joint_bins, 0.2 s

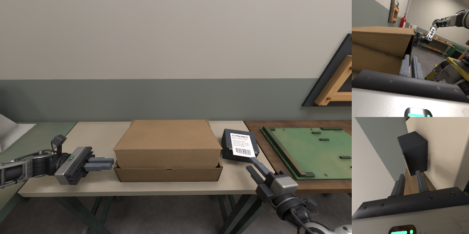R joints 60 74 -122 128 -61 -64 41, 401 -256 936, 97 18 -16, -17 4 -98, 30. L joints 56 67 -93 85 1 71 -120, 386 211 966, 2 -100 -1, -99 -2 12, 8. Torso joints 461. Base. Head 0 37. Camera 127 0 1348, 80 0 -61, 0 -100 0

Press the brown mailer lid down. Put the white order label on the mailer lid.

128 128 128 128 128 128 128 69 154 144 128 148 98 113 163 21 128 128 128 128 128 128
